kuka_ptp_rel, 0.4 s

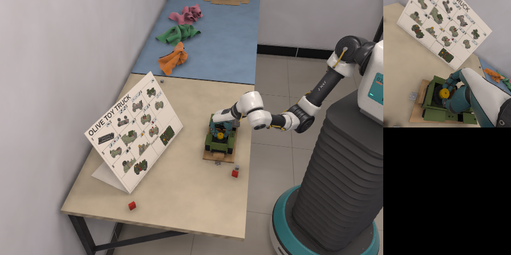R joints 27 7 102 -26 -103 49, 496 -356 889, 0 1 -100, 47 -88 0, 19, tips 9 30 123, 23 64 125, 6 63 124, -10 40 62, -21 40 56. Torso joints 311. Base. Camera 1145 374 1877, -41 -59 -70, -82 58 -1

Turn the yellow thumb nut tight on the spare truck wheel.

PTP_REL {A1 -4.14, A2 5.35, A3 7.05, A4 13.51, A5 4.31, A6 -12.23}
GRIP(23.3)
SET_thumb({thumb_x -0.1, thumb_y -2.0, thumb_z 0.1})
SET_index({index_x 0.6, index_y 0.2, index_z 0.1})
SET_middle({middle_x -0.1, middle_y 1.4, middle_z -0.1})
